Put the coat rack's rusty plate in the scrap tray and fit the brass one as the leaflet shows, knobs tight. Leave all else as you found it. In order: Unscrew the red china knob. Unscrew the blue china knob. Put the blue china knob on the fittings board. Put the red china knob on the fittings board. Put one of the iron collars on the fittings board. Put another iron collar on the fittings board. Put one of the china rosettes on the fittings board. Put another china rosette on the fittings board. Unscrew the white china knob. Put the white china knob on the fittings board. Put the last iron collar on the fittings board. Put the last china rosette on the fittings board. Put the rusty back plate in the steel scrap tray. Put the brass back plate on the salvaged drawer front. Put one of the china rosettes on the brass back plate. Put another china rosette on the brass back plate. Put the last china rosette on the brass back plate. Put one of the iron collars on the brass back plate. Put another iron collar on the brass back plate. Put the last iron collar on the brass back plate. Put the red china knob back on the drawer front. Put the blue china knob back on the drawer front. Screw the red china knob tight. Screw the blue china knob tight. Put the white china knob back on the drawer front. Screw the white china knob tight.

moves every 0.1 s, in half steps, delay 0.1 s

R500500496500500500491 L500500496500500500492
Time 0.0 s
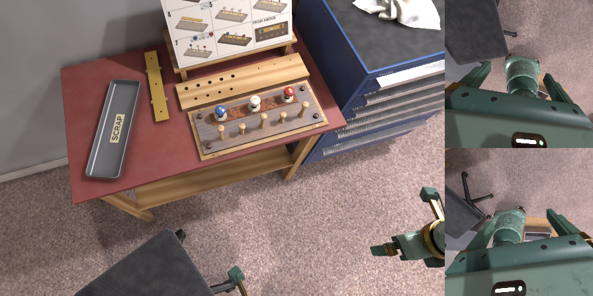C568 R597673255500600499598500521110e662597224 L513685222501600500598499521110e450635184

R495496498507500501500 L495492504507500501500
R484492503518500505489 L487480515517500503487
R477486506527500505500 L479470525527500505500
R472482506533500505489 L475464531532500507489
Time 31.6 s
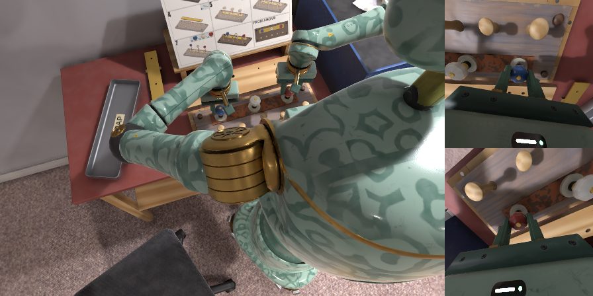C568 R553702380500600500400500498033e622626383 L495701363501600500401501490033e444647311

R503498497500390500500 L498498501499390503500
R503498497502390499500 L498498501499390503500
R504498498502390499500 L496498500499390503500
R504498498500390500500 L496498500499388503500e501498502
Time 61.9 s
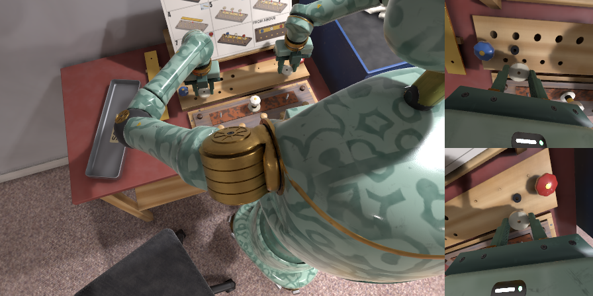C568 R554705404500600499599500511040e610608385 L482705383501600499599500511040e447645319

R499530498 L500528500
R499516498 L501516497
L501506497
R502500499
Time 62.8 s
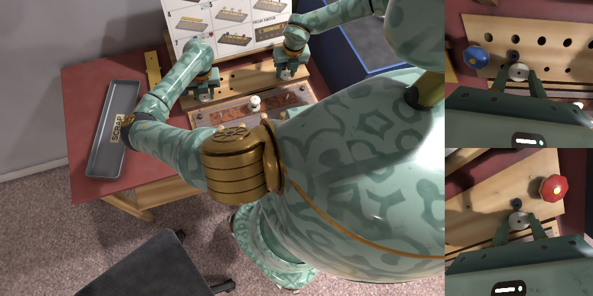C568 R554712404500600500599500511052e608613384 L481711383500600500599500511045e449648318

hold
R499490498 L501490497
R500476500 L502474499
R502458499 L500452500
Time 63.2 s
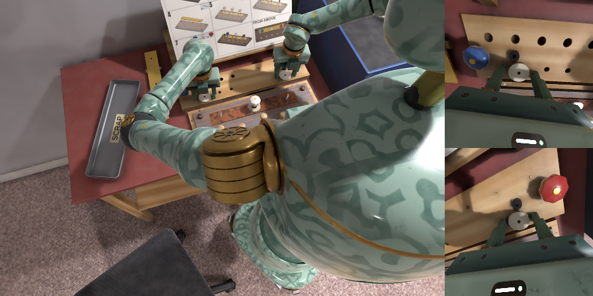C568 R554711404500600500599500511054e608613384 L481711383500600500599500511054e449647318

R502442499 L500432500
R504442500 L504430498
R510454502 L507442497
R525472506 L523462494500502500500
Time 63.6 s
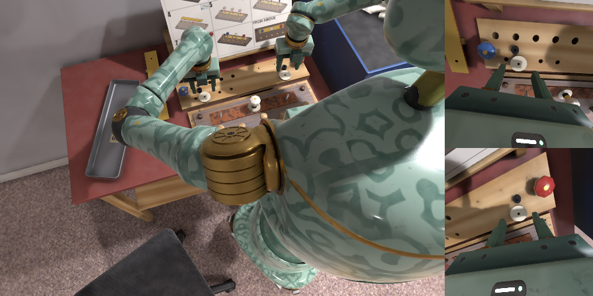C568 R554701404500600500599500511054e611605385 L482698383500600500599500511054e446642320

R543486511 L545480488
R560496516 L566490481498504501497
R573500519 L584492477498504501500
R568500519 L594492474500504500500e531512530
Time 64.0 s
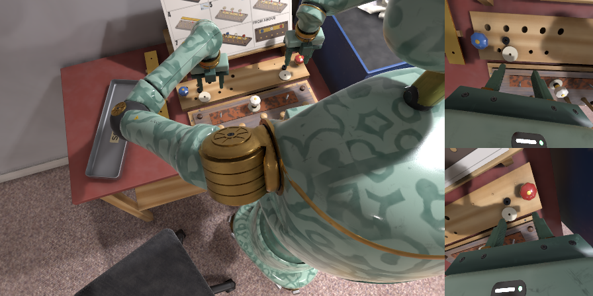C568 R563697406500600500599500511054e619601386 L490693381500600500600500509051e447640323

R553500515 L595492472500504500500e537514532
R530498508 L593492473500504500500
R512498503 L589494474500504500500
L578494478499504498497
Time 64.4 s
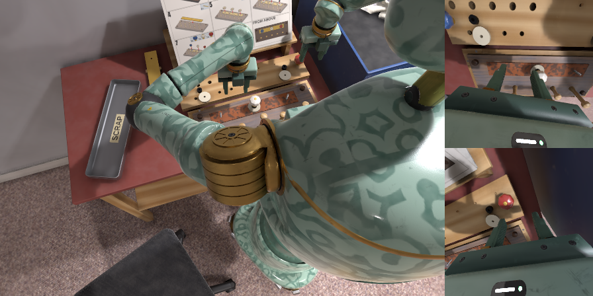C568 R574697410500600500599500511054e628600386 L508691376500600500600500507051e454642330

L558494482499504498500
L534496489
hold
L504500498
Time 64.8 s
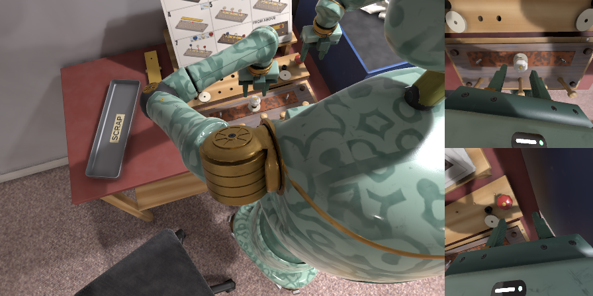C568 R574697410500600500599500511054e628600386 L523690371500600500600500504048e461642336

L500500500
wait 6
R499498498
hold
hold
hold
L500500500500514500500
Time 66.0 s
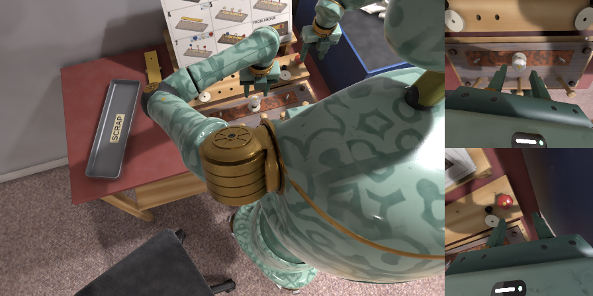C568 R574697410500600500599500511054e628600386 L524690371500600500600500504048e461642336

L500502500500530500500
L502504499500548500500e506514495
L501504497500566500500
R501500497 L501506497500584500500
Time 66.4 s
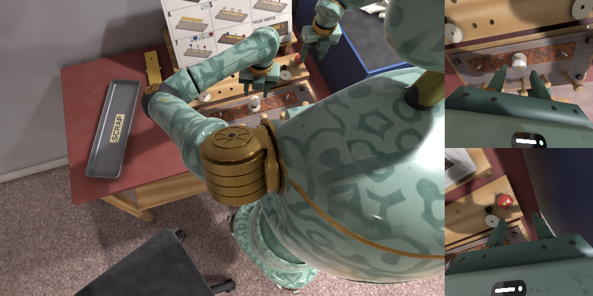C568 R574697410500600500599500511054e628600386 L524691371500600500599500483048e461644335

L502508499500596500500e508522490
L502508499500602500500e512526488
L501508497500606500500e510522489
L499508498500606500500e508520490
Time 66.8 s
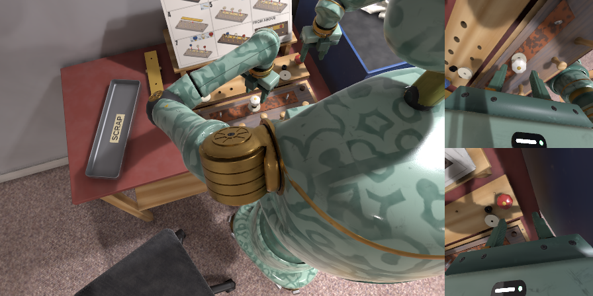C568 R574697410500600500599500511054e628600386 L524692371500600500573500431048e463648333

L500508500500604500500e511520491
L502508499500604500500e511520491
L502506499500606500500e511518491
L501508497500606500500
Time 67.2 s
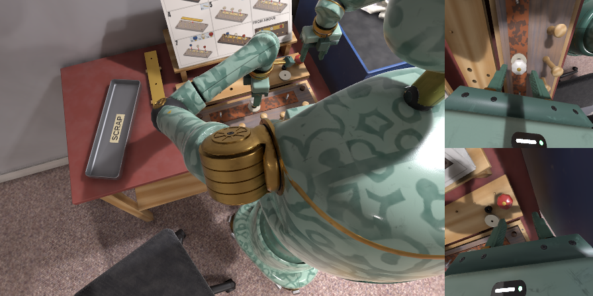C568 R574697410500600500599500511054e628600386 L524694371500600500493500400048e465652331

L499508498500604500500
L499508498500596500500e512518488
L500506500500586500500e513518490
L502504499500568500500
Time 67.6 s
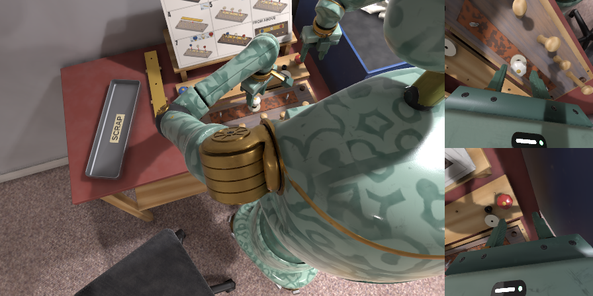C568 R574697410500600500599500511054e628600386 L524696371500600500426500433048e467656329

L502504499500548500500
L499512498500528500500
L499520498500512500500
L501522497
